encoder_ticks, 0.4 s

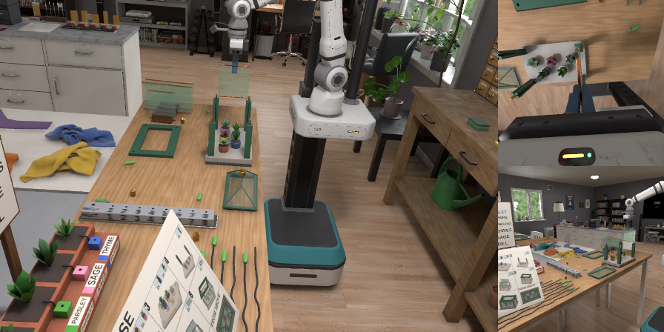R joints 70 7 109 0 64 20, 207 -412 282, 0 0 -100, -100 1 0, 3. Torso joints 534. Base. Camera 1712 -427 733, -86 6 -50, 2 100 8
2849,2132,3287,2048,2773,2278,3,534,0,0,2048

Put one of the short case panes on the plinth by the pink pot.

2849,2137,3297,2048,2757,2278,0,534,0,0,2048
